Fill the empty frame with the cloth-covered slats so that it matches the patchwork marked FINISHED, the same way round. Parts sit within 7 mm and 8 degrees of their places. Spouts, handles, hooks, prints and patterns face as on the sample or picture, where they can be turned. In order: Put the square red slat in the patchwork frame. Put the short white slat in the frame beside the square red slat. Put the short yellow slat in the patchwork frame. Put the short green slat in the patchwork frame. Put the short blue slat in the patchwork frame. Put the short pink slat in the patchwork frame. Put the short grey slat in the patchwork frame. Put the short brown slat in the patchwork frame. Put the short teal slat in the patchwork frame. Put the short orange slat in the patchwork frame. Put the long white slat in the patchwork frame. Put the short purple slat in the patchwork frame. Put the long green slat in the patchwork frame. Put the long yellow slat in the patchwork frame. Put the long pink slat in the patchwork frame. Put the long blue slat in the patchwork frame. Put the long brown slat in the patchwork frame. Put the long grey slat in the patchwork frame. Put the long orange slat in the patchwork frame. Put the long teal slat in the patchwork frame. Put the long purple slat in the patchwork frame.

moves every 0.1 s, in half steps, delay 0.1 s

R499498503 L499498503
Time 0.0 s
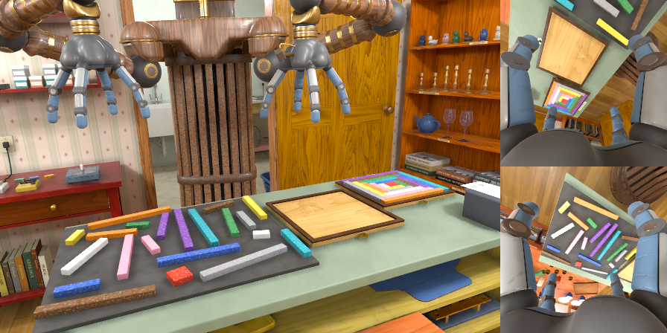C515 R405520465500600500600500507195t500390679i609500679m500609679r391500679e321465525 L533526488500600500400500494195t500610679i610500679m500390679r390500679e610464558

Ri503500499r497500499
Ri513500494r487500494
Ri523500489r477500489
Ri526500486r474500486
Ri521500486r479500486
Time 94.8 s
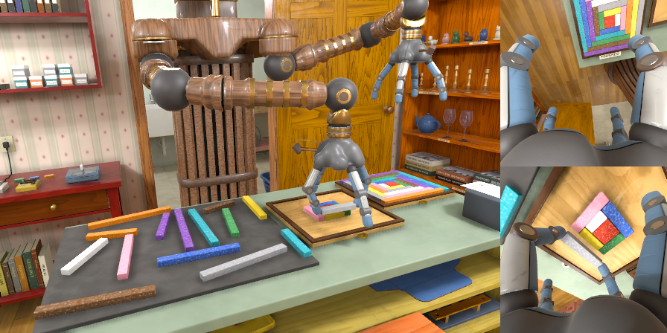C515 R551586467500600500594500534099t500442679i626500671m500560679r373500671e447508480 L631526559500600500441500420195t500610679i610500679m500390679r390500679e628469663

R501500502500498500500
hold
hold
hold
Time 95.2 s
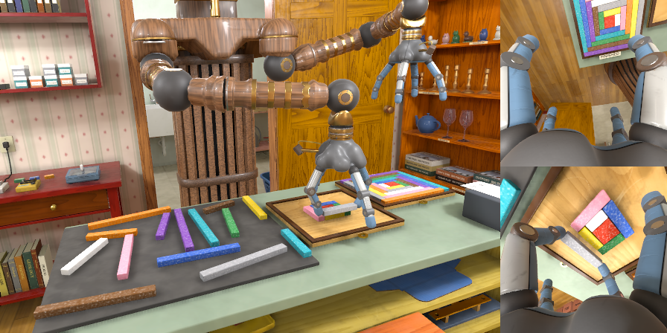C515 R551587467500600500593500535099t500442679i626500671m500560679r373500671e448508480 L631526559500600500441500420195t500610679i610500679m500390679r390500679e628469663

R497506502
R495514503499500498500
R495520503e504508502
R497518502e509506503
R498512504
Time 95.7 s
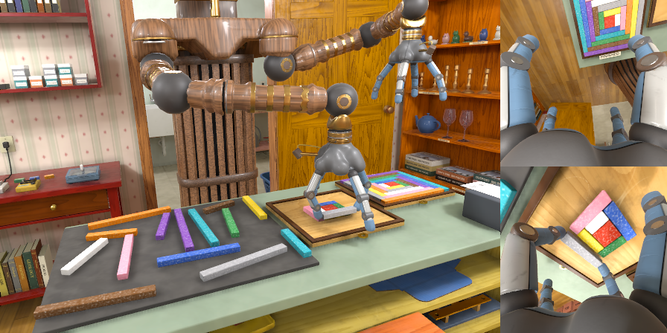C515 R551590467500600500594500535099t500442679i626500671m500560679r373500671e447510480 L631526559500600500441500420195t500610679i610500679m500390679r390500679e628469663

R496508505
R496504505
hold
R497500502
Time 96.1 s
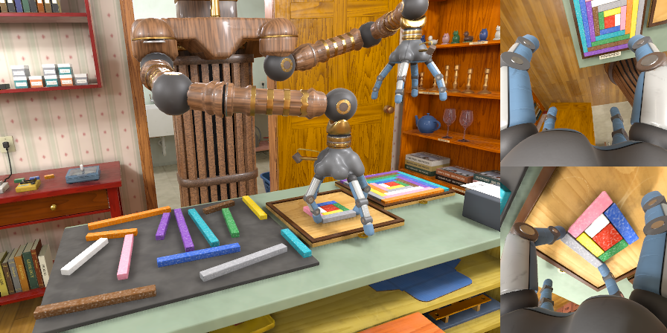C515 R551592468500600500594500535099t500442679i626500671m500560679r373500671e447511481 L631526559500600500441500420195t500610679i610500679m500390679r390500679e628469663

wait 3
Rt500502499m500496499
Rt500499500m500499500
Rm500501500
Rt500499500m500502500
Rt500498500m500503500
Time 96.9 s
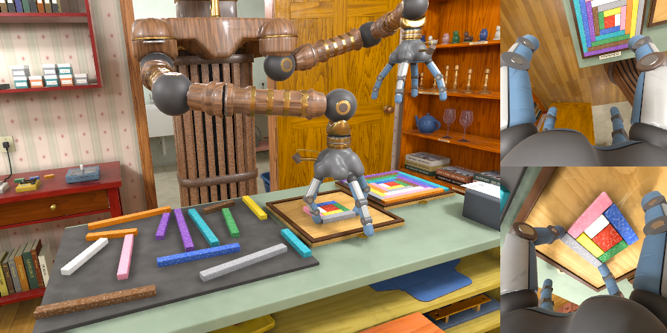C515 R551592468500600500594500535101t500440679i626500671m500561679r373500671e447511481 L631526559500600500441500420195t500610679i610500679m500390679r390500679e628469663

Rt500497500m500503500
Rt500495500i508500495m500504500r492500495
Ri512500492m500502500r487500492
Ri515500490r487500491
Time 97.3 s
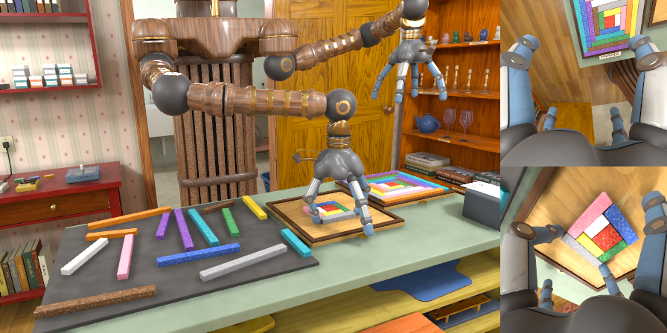C515 R551592468500600500594500535107t500437679i628500670m500564679r371500670e447511481 L631526559500600500441500420195t500610679i610500679m500390679r390500679e628469663

Rr490500492
R497500502i507500494
Rr497500497
R498498501r495500496
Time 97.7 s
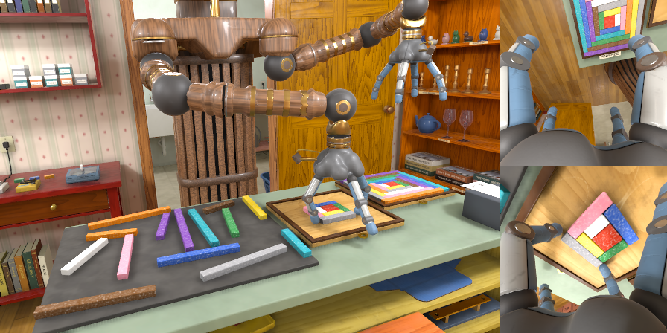C515 R551592468500600500594500535111t500435679i643500660m500565679r360500663e447511481 L631526559500600500441500420195t500610679i610500679m500390679r390500679e628469663

R498490501i502500498r497500497
R497480502r495500496
R497472502r495500496
R491466504
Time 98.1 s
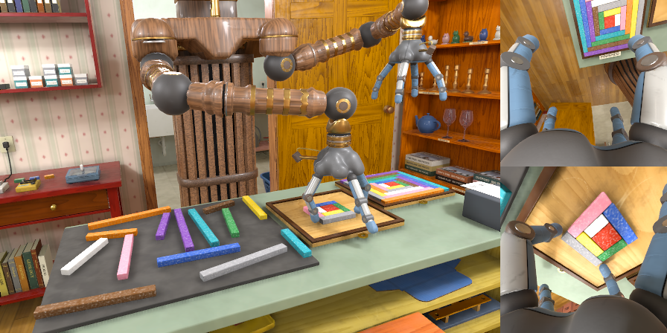C515 R551591468500600500594500535111t500435679i645500658m500565679r360500663e447510480 L631526559500600500441500420195t500610679i610500679m500390679r390500679e628469663

R480462506500498500500
R463466513500496500500r498500498e473480489
R444476521500494500500e454484485
R427484525503494501500e437496485
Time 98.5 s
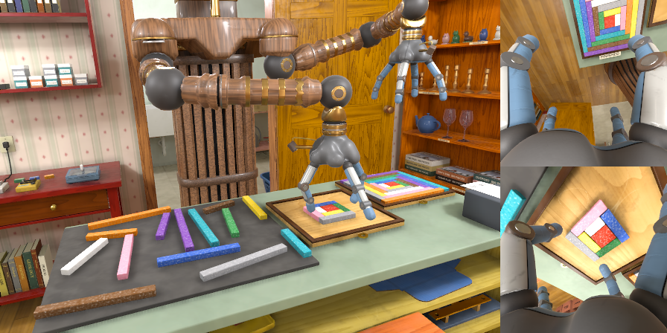C515 R547584469500600499593500537111t500435679i646500657m500565679r355500658e442506479 L631526559500600500441500420195t500610679i610500679m500390679r390500679e628469663

R414490529503492501500e422498485
R403494534501490502500
R398498538501490502500
R398498538501492502500
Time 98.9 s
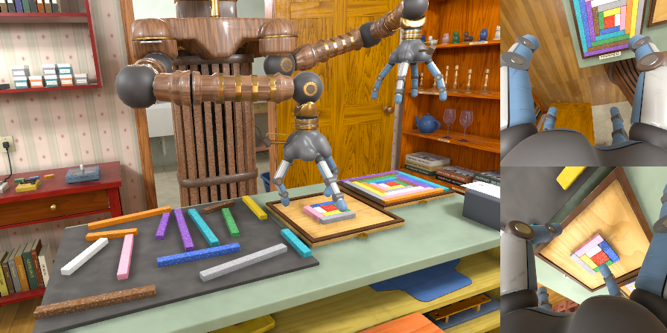C515 R529581475501600499591500543111t500435679i646500657m500565679r354500657e424505475 L631526559500600500441500420195t500610679i610500679m500390679r390500679e628469663

R398500538501492502500e408502499
R398500538503490501500e406496503
R395502537503490501500e409496508
R396504536502490503500
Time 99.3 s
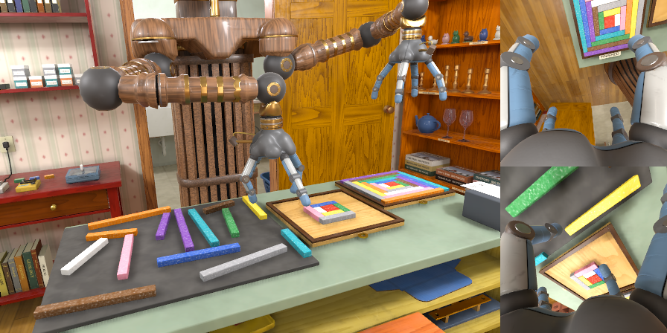C515 R508581483501600499587499549111t500435679i646500657m500565679r354500657e403505475 L631526559500600500441500420195t500610679i610500679m500390679r390500679e628469663

R401506535502490503500
R409510533501492502500
R418512529501492502500
R429512526501490502500
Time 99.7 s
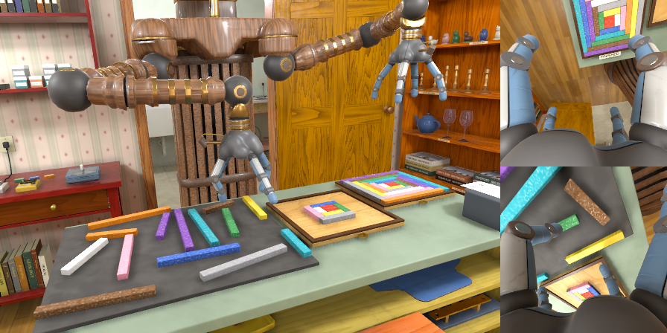C515 R486583490501600499584500555111t500435679i646500657m500565679r354500657e382506478 L631526559500600500441500420195t500610679i610500679m500390679r390500679e628469663

R442514522501492502500e451498516
R453514517501494502500
R465510512501496502500
R475506510501496502500
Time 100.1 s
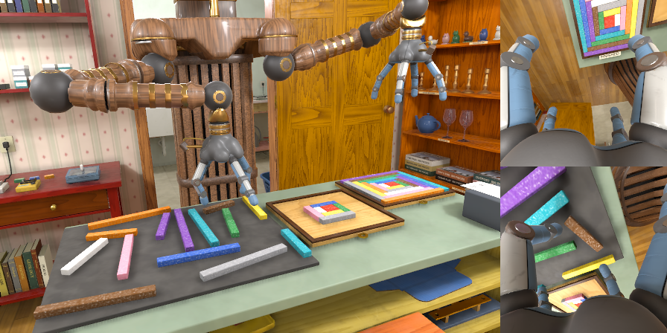C515 R474586495500600499580500560111t500435679i646500657m500565679r354500657e370506482 L631526559500600500441500420195t500610679i610500679m500390679r390500679e628469663

R483504507
R491502504
hold
hold
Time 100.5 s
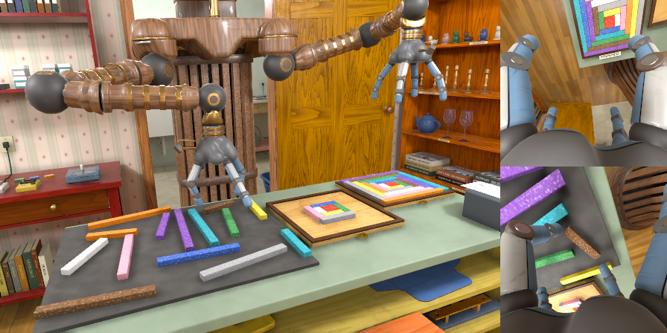C515 R470587496500600500579500561111t500435679i646500657m500565679r354500657e367507484 L631526559500600500441500420195t500610679i610500679m500390679r390500679e628469663

R498508501
R499516503502498499500
R499520503
R498520501
